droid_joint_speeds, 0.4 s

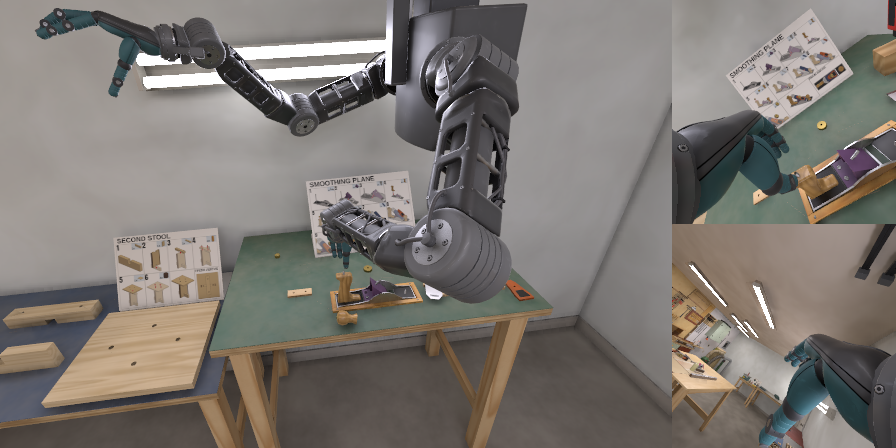R joints 67 -2 -43 78 1 -45 37, 720 127 699, 75 35 -57, 52 24 82, 96, tips 15 -12 123, 21 106 124, 4 106 125, -13 107 122. L joints 31 52 -81 123 56 -42 -25, 255 56 164, -2 -3 -100, 0 100 -3, 35, tips 15 -22 124, 21 -72 125, 4 -72 125, -12 -72 122. Torso joints 647. Base. Camera 333 792 680, -7 -88 -47, -99 11 -5

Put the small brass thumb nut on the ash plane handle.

[0.00, 0.00, 0.00, 0.00, 0.00, 0.00, 0.00, 0.00, 0.000, 0.000, 0.000, 0.000, 0.000, 0.000, 0.000, 0.000, 0.000, 0.000, 0.000, 0.000, 0.00, 0.00, 0.00, 0.00, 0.00, 0.00, 0.00, 0.63, 0.000, 0.000, 0.000, 0.000, 0.000, 0.000, 0.000, 0.000, 0.000, 0.000, 0.000, 0.000, 0.000, 0.059, 0.000, -0.302]
